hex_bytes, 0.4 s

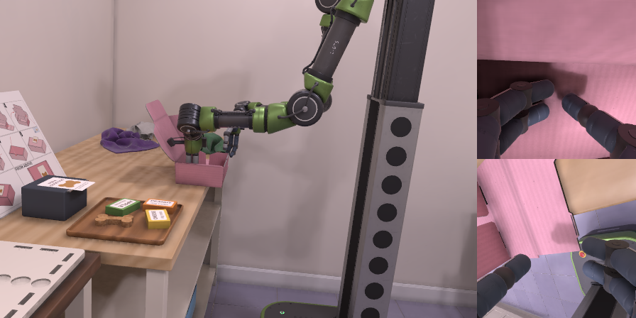R -16 366 1741, -18 81 -55, 26 58 77, 45, tips 0 -32 145, 12 30 146, -12 31 147. L -121 393 1449, 4 97 23, 3 -24 97, 8, tips 0 14 146, 12 -11 146, -12 -13 147. Base. Camera 414, 2 22 97, 100 -8 0

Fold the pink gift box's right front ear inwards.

8017C297E88F7C07FEA42800800800800800800800800800800800800800800800C708008008008007F380180080E7FC800800800
